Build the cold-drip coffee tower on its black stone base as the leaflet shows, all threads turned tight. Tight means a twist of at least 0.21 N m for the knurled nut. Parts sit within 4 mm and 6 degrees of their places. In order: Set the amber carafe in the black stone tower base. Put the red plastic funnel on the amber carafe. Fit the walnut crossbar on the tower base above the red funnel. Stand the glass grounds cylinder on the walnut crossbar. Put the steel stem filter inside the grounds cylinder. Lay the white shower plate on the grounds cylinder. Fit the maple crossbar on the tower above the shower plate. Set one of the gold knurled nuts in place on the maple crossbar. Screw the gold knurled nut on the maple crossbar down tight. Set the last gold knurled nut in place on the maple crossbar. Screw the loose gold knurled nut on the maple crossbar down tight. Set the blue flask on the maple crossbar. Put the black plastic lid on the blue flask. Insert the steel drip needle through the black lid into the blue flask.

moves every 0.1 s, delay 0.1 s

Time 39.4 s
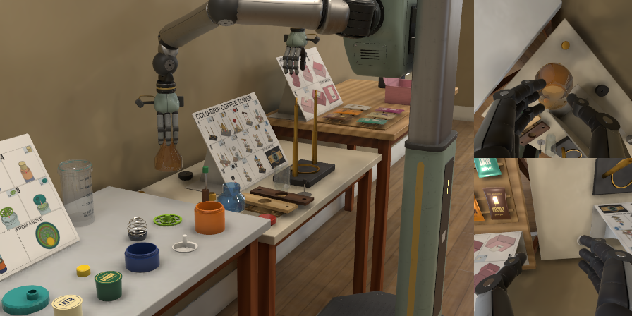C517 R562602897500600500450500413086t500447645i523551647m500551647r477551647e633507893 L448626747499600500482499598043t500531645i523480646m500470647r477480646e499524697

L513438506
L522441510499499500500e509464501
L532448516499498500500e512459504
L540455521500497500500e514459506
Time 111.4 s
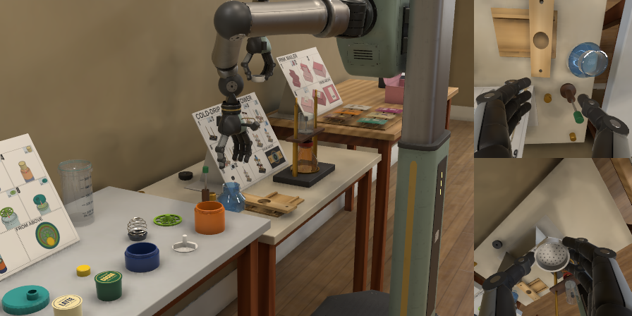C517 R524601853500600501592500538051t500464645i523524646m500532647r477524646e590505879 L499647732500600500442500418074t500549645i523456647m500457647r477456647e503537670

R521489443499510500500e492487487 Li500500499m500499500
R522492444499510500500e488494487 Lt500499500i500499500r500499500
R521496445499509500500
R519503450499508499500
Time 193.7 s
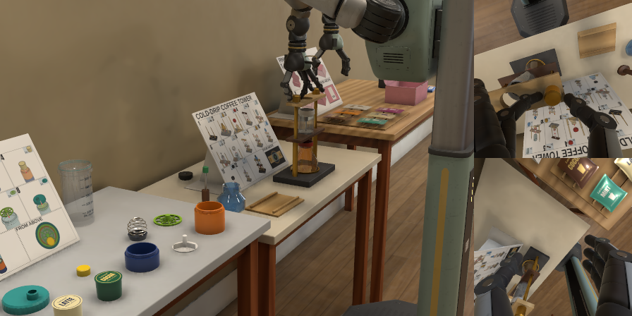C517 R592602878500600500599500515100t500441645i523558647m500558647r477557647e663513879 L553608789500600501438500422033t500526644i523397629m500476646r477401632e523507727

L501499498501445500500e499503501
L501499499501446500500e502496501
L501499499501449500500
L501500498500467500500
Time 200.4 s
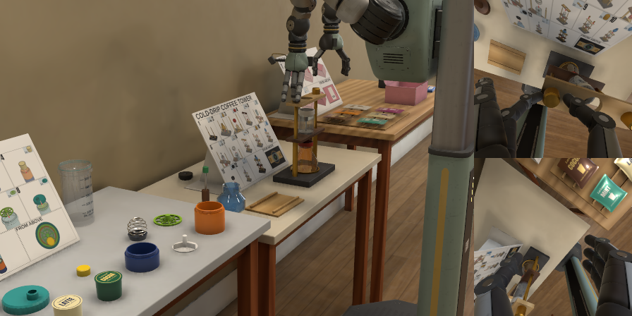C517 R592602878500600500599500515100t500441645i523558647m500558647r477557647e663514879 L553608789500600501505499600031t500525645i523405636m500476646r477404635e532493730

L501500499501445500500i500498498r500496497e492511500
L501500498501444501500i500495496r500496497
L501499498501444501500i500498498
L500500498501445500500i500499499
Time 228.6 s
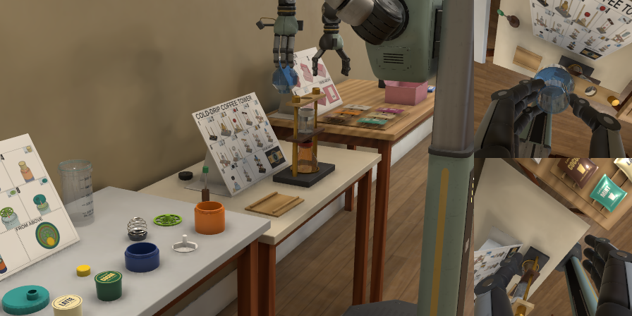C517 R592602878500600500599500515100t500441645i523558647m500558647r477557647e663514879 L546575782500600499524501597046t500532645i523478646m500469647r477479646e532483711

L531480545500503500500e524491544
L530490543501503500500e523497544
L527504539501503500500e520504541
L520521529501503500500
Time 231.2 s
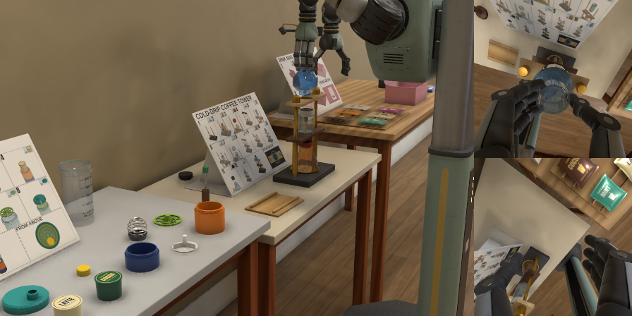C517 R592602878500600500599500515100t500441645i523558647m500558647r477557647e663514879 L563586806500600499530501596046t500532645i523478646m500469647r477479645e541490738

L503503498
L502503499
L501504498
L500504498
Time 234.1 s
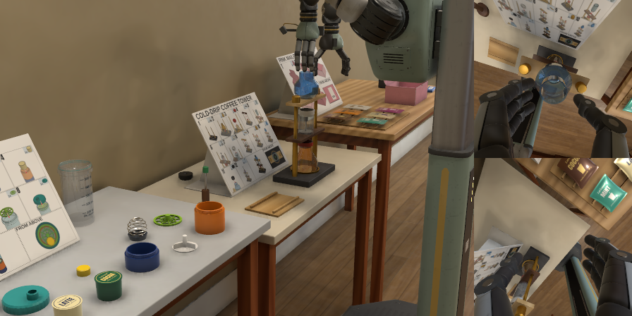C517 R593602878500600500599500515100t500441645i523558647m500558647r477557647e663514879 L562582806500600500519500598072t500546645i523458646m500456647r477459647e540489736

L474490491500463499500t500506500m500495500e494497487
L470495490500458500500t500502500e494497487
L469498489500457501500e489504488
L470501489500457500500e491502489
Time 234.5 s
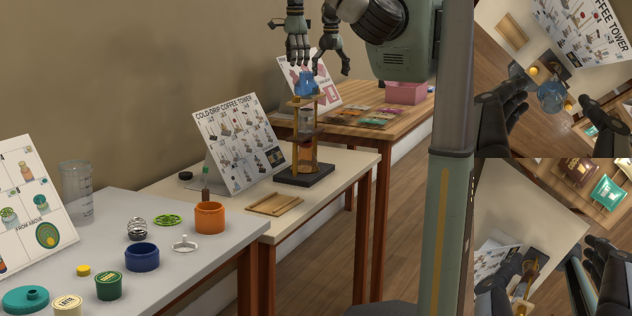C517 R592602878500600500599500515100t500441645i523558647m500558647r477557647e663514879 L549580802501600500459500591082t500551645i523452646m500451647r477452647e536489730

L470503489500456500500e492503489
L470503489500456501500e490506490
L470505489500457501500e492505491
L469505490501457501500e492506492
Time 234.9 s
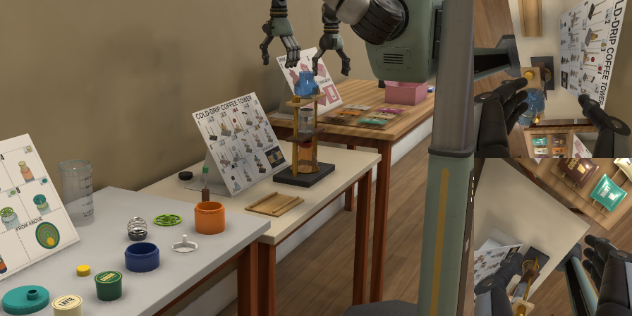C517 R592602878500600500599500515100t500441645i523558647m500558647r477557647e663514879 L535582798501600500411501546082t500551645i523452646m500451647r477451647e532490725

L470506490500456501500e489511493
L470506489500456500500e493506494
L470507489500457500500e494505494
L470507489500457501500
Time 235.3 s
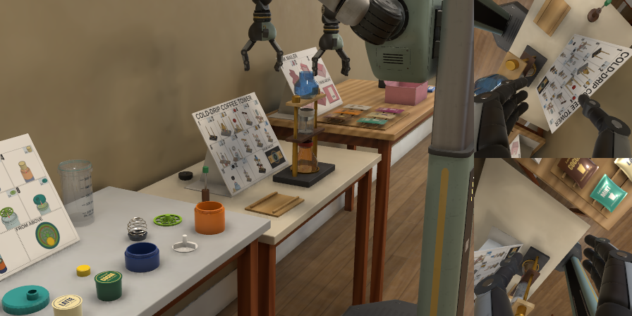C517 R592602878500600500599500515100t500441645i523558647m500558647r477557647e663514879 L521585794501600500402501481082t500551645i523451646m500451647r477451647e528493721

L470508489500457501500e491512497
L469508490500456501500e494508497
L470509490500456501500e493511499
L470511490500457501500e491516499
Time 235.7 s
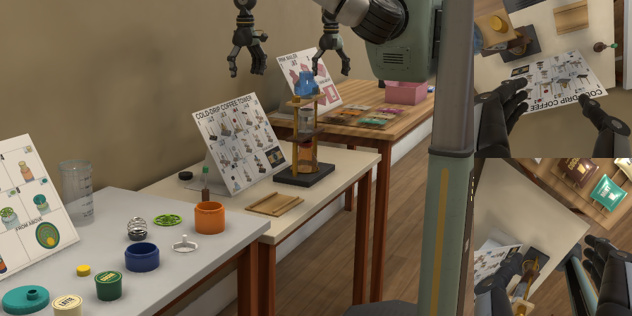C517 R592602878500600500599500515100t500441645i523558647m500558647r477557647e663514879 L508589790501600500435501424082t500551645i523451646m500451647r477451647e524497719

L470513489500456501500e490519499
L470514489500457501500e494514501
L471518489500459501500e495514503
L474522491500461501500e493520504
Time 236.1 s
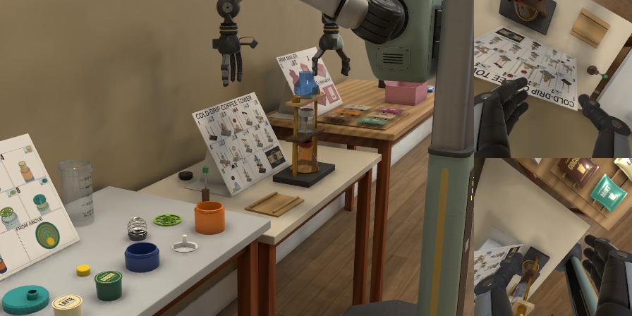C517 R592602878500600500599500515100t500441645i523558647m500558647r477557647e663514879 L494596786501600500495500400082t500551645i523451646m500451647r477451647e521504719

L482523494501473501500
L491521496501487500500
L497513497500495500500
hold
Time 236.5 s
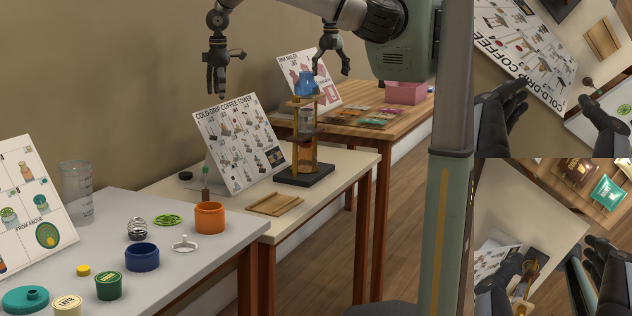C517 R592602878500600500599500515100t500441645i523558647m500558647r477557647e664514879 L488605785501600500522500402082t500551645i523451646m500451647r477451647e518511719

hold
hold
hold
hold
B503500500
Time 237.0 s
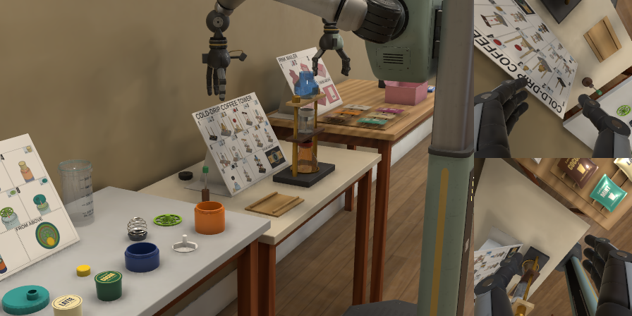C517 R592602878500600500599500515100t500441645i523558647m500558647r477557647e664514879 L488605785501600500522500402082t500551645i523451646m500451647r477451647e518511719

B511500500
B522500500
B532499500
B539499500
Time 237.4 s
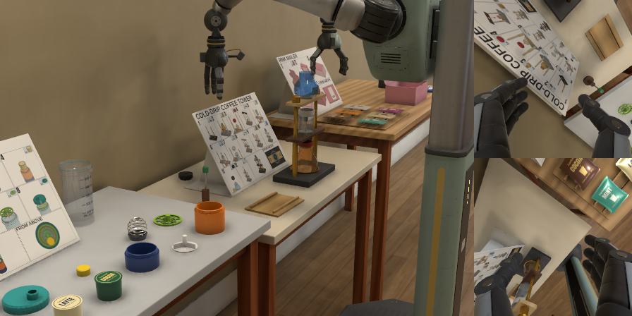C517 R588602881500600500599500515100t500441645i523558647m500558647r477557647e655514883 L484604788500600500522500402082t500551645i523451646m500451647r477451647e511511724

B544499500
B546499499
B543499499
B537499500
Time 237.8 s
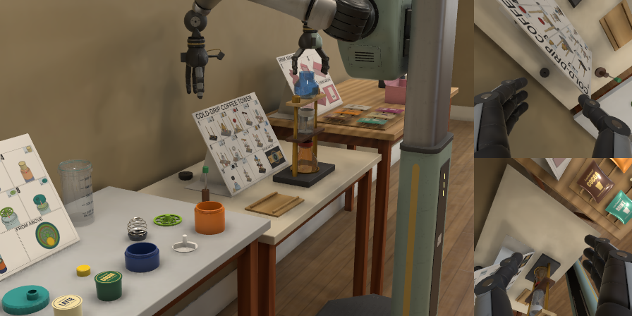C517 R570602892501600500599499515100t500441645i523558647m500558647r477557647e640514893 L466605799501600500522500402082t500551645i523451646m500451647r477451647e494511734

B529500500
B520500500
B509500500
hold
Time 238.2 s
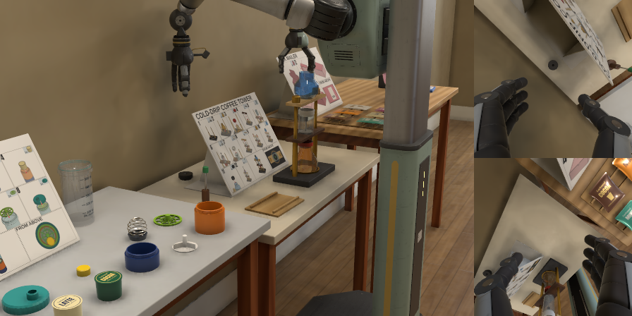C517 R560602897501600500599499515100t500441645i523558647m500558647r477557647e632514898 L456605804501600500522500402082t500551645i523451646m500451647r477451647e486511738

hold
hold
hold
hold
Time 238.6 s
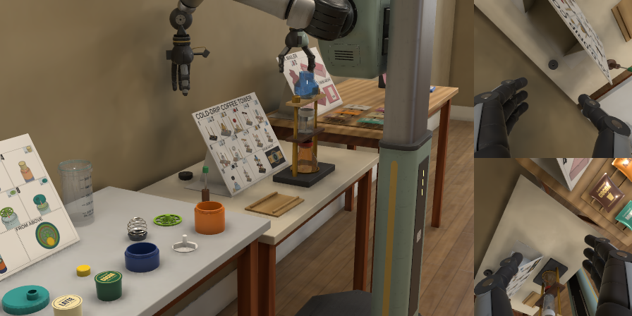C517 R561602897500600500599500515100t500441645i523558647m500558647r477557647e632514898 L457604804500600500522500402082t500551645i523451646m500451647r477451647e486511738

hold
hold
hold
hold
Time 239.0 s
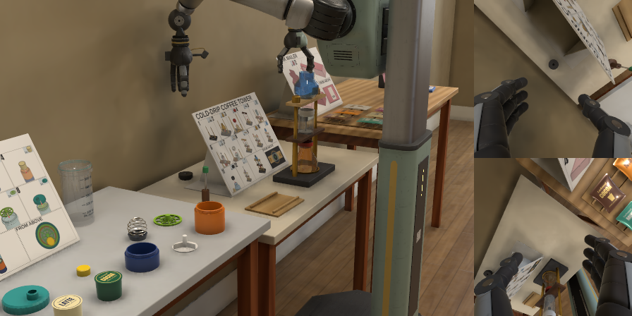C517 R560602897501600500599500515100t500441645i523558647m500558647r477557647e632514898 L456605804501600500522500402082t500551645i523451646m500451647r477451647e486511738

L501513498
L500530498
L500545498
L501554498
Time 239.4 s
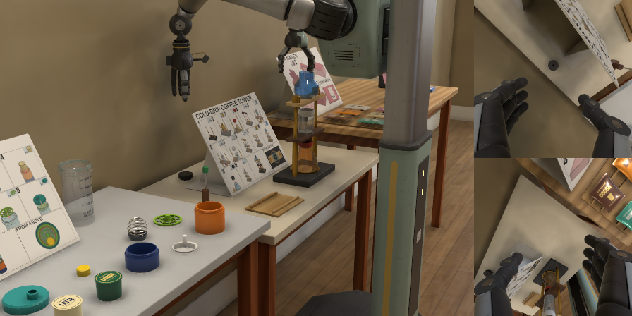C517 R561602897500600500599500515100t500441645i523558647m500558647r477557647e632514898 L456614804501600500522500402082t500551645i523451646m500451647r477451647e484518739

L502559497e496535508
L502561497501500501500e499535511
L502559499
L501559499
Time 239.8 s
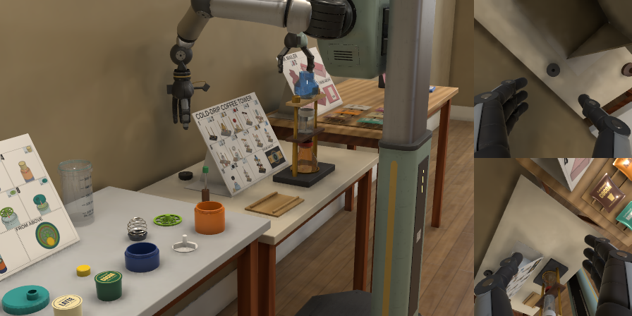C517 R560602897500600500599500515100t500441645i523558647m500558647r477557647e632514898 L457640803501600500522500402082t500551645i523451646m500451647r477451647e483534743

L500558499e506549512
L501555499
L501543498
L501528499
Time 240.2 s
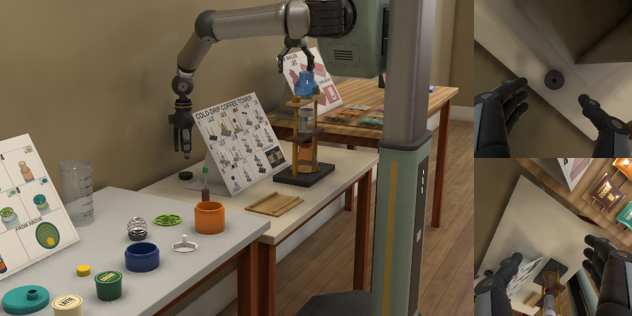C517 R560602897500600500599500515100t500441645i523558647m500558647r477557647e632514898 L457665804501600500522500402082t500551645i523451646m500451647r477451647e487552748

L501512499
hold
L500499498
hold
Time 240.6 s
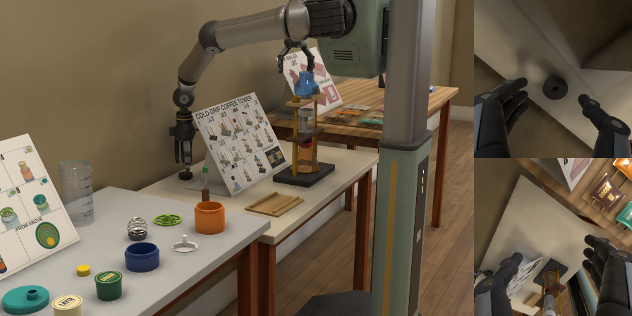C517 R561602897500600500599500515100t500441645i523558647m500558647r477557647e632514898 L457671804500600500522500402082t500551645i523451646m500451647r477451647e488555749

hold
hold
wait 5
L501508497t500495500i500504500m500504500r500504500
L501517495t500491500i500508500m500507500r500507500e506519504
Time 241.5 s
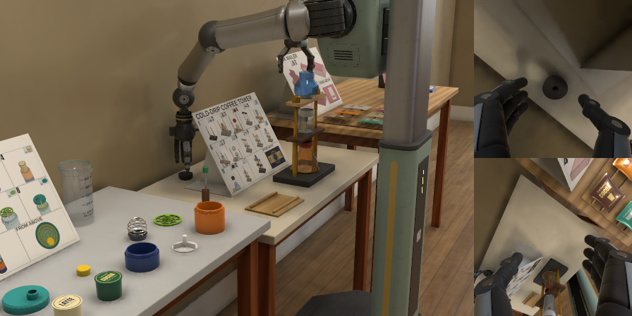C517 R561602897500600500599500515100t500441645i523558647m500558647r477557647e632514898 L457671804500600500522500403082t500551645i523451646m500451647r477451647e488556749

L501520495t500488500i500511500m500510500r500510500
L501518497500500500500t500490500i500512500m500511500r500511500
L501510499t500493500i500512500m500512500r500512500
Lt500493500i500512500m500512500r500512500
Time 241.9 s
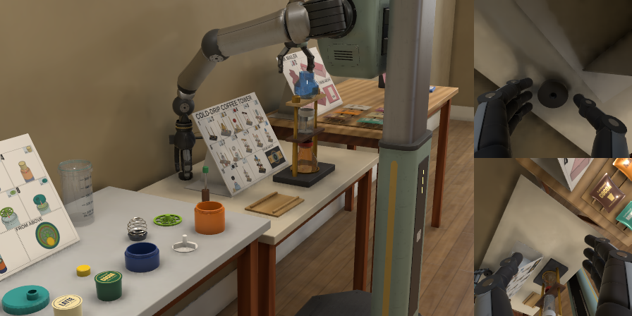C517 R560602897500600500599500515100t500441645i523558647m500558647r477557647e632514898 L457679802500600500522500403061t500540645i523463646m500462647r477462647e491563751

L500499499t500491500i500511500m500512500r500512500
Lt500489500i500505500m500505500r500505500
Lt500501500i500505500m500500499r500505500
Lt500498499i500500499m500503499r500500499
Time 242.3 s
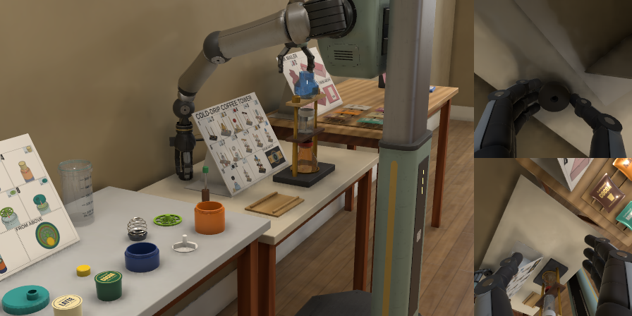C517 R561602897500600500599500515100t500441645i523558647m500558647r477557647e632514898 L457680802500600500522500402048t500534645i523474646m500469647r477473647e491563751

Lt500494498i500502499m500508498r500503499
Lt500487497i500504499m500510499r500504499
Lr500504499
Lt500488497i500504499m500511498r500504499
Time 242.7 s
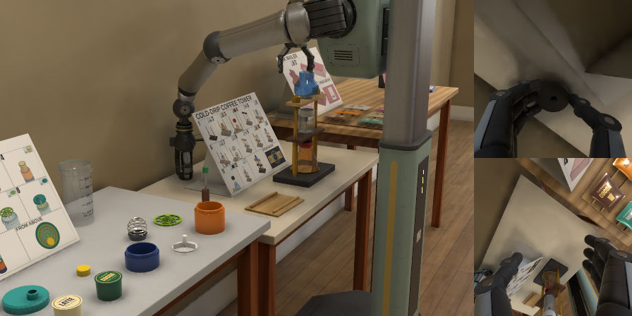C517 R560602897500600500599500515100t500441645i523558647m500558647r477557647e632514898 L457680802500600500522500402047t500533644i523477645m500468647r477476646e491563751

Lt500488497i500504499m500514497r500505499
Lt500488498
L501497498
L501485498i500503500
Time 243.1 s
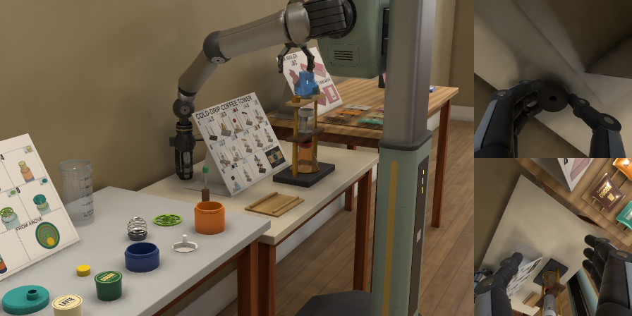C517 R560602897500600500599500515100t500441645i523558647m500558647r477557647e632514898 L457679802500600500522500402046t500532644i523478645m500469647r477477646e490563751

L500469498
L501453498
L501442498
L501436499
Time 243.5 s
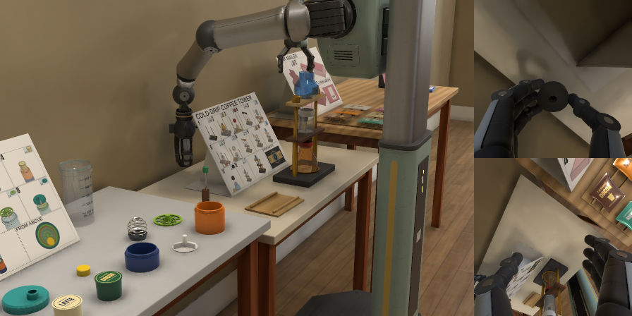C517 R560602897500600500599500515100t500441645i523558647m500558647r477557647e632514898 L457661802500600501522501402046t500533645i523478646m500469647r477477646e484550744

L502436498e493459490
L504436498499501499500e496459492
L506436499499502499500e499461493
L513438499499504499500e501465493
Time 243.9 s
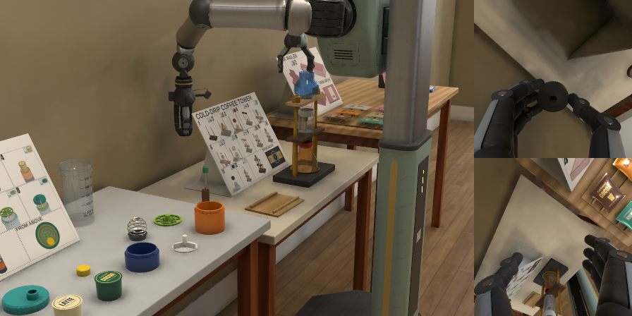C517 R561602897501600500599499515100t500441645i523558647m500558647r477557647e632514898 L458633802500600500520500402046t500533645i523478646m500469647r477477646e482532738

L519438500500506500500e505455495
L529446499500509500500e507457495
L538451500499512500500e511457497
L547462500499516499500e511465499
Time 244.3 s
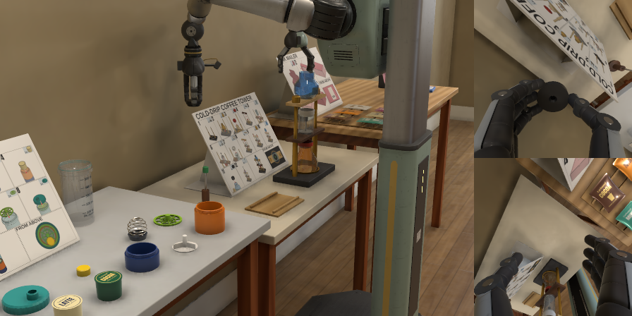C517 R561602897500600500599500515100t500441645i523558647m500558647r477557647e632514898 L470609803499600500507500400046t500533645i523478646m500469647r477477646e484512733

L555469501499519499500e510473500
L558475501500519499500e511476503
L559477502500520499500e516471507
L560478501499520499500e517473510
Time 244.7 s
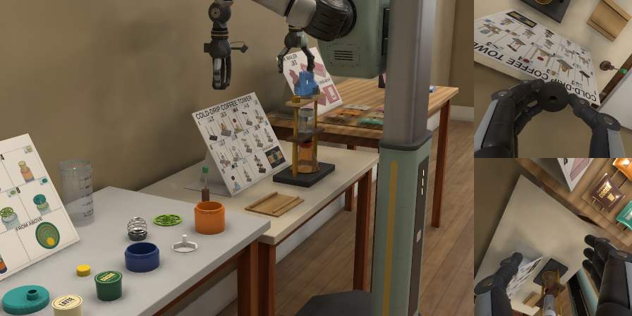C517 R560602897501600500599500515100t500441645i523558647m500558647r477557647e632514898 L495596804499600500477500403046t500533645i523478646m500469647r477477646e490499733

L560478501499520499500e515479511
L559478502500520499500e515483513
L559478502500520499500e516484515
L560479502500520499500e518484517
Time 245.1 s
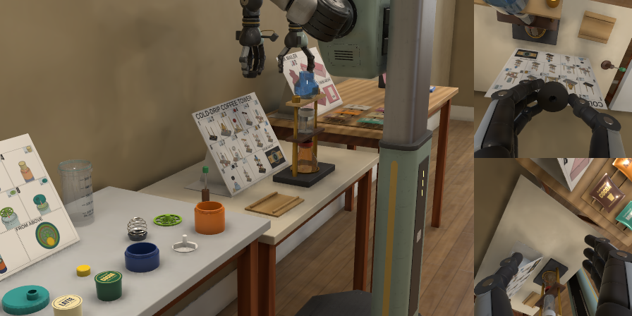C517 R561602897500600500599500515100t500441645i523558647m500558647r477557647e631514898 L522587805499600500449499414046t500533645i523478646m500469647r477477646e497490739

L560481502500520499500e520485520
L561483502500520499500e523486522
L560485502500520500500
L557491501500519500500
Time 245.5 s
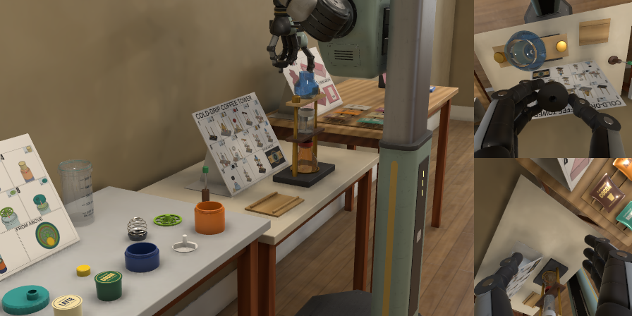C517 R561602897501600500599500515100t500441645i523558647m500558647r477557647e631514898 L548579806499600500425499434046t500533645i523478646m500469647r477477646e507483748

L551499501500517499500
L533508500500512499500
L517514499500506499500
L505510498500502499500
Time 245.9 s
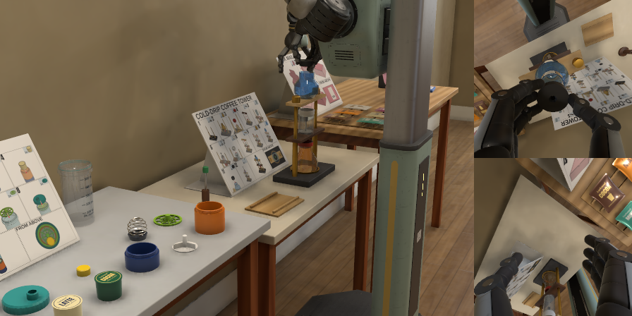C517 R561602897500600500599500515100t500441645i523558647m500558647r477557647e631514898 L564582807499600500414499449046t500533645i523478646m500469647r477477646e514484757

L501503498
Li500504499r500503500
hold
hold
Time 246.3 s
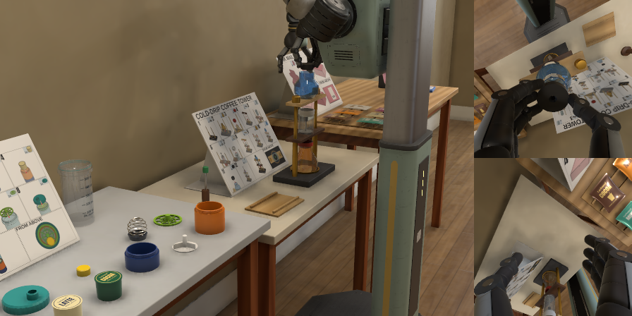C517 R560602897500600500599500515100t500441645i523558647m500558647r477557647e631514898 L564583806500600500414500449046t500532645i523478646m500469647r477477646e514484758

hold
hold
hold
hold
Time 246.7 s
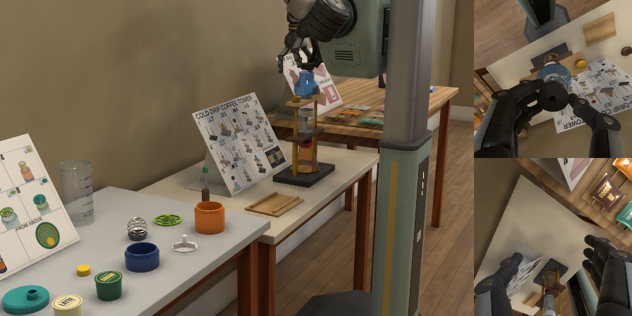C517 R560602897500600500599500515100t500441645i523558647m500558647r477557647e631514898 L564583807500600500414500449046t500533645i523478646m500469647r477477646e514484758

L501500498
L501501498
L500503497501500499500
L499504497
L499504497501500500500
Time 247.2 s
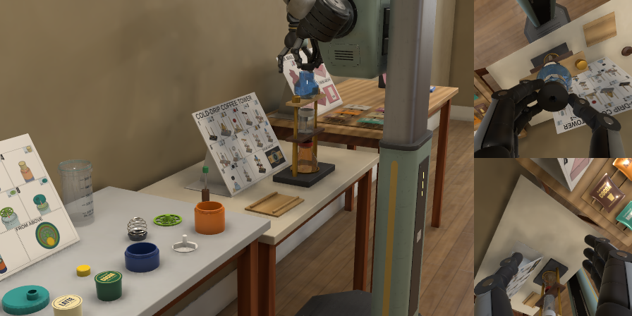C517 R561602897500600500599500515100t500441645i523558647m500558647r477557647e631514898 L564584806500600501414501449046t500533645i523478646m500469647r477477646e512485757

L501504498
L501504499
L501504499
L501504498
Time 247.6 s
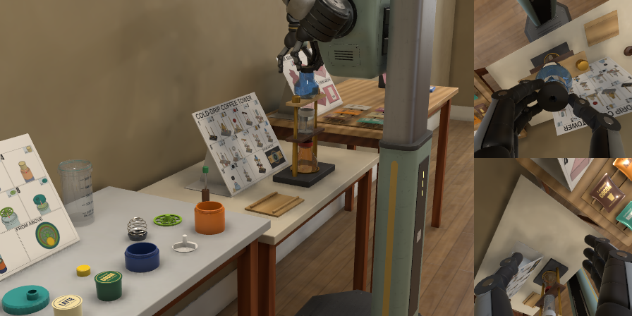C517 R561602897500600500599500515100t500441645i523558647m500558647r477557647e631514898 L564586806500600501414501449046t500533645i523478646m500469647r477477646e512486758

L500505498
L500504498e500500501
L501499498
hold
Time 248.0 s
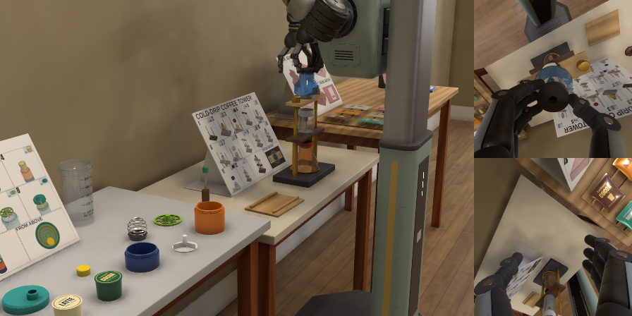C517 R560602897500600500599500515100t500441645i523558647m500558647r477557647e631514898 L564587806500600501414501449046t500533645i523478646m500469647r477477646e513486759

L500499499
L500499499
hold
hold
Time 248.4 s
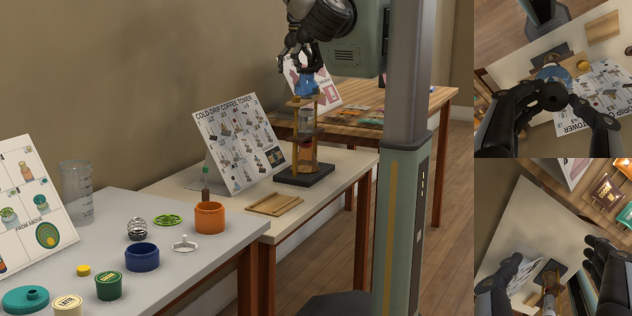C517 R561602897500600500599500515100t500441645i523558647m500558647r477557647e631514898 L564587806500600501414501449046t500533645i523478646m500469647r477477646e513486759

L500500498t500491498i500502499m500510498
Lt500497500i500501500m500503500r500501500
Lt500501500i500499500m500499500r500499500
hold
L500499499t500501500i500499500m500499500r500499500
L501498499t500501500i500499500r500498500
